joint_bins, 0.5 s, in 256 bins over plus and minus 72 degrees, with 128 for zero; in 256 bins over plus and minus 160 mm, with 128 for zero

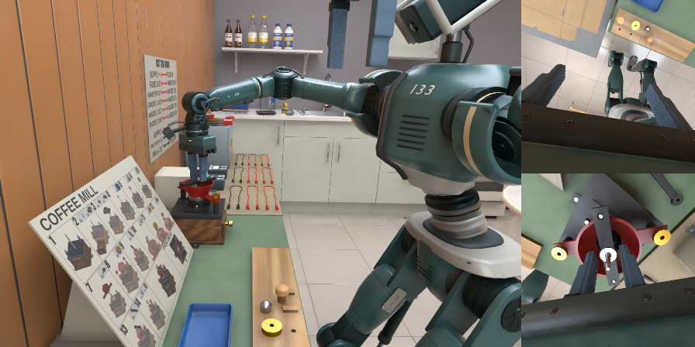R joints 103 46 -113 77 -78 79 -12, 543 -315 940, -1 0 -100, 65 -76 -1, 31. L joints 146 52 -105 100 -51 113 -129, 350 261 1249, 0 0 -100, 0 -100 0, 110. Torso joints 385. Base. Camera 533 688 1224, -16 -95 -26, -99 16 3

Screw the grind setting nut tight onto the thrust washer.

137 127 132 128 131 140 128 71 128 128 128 128 128 128 128 255 128 128 128 128
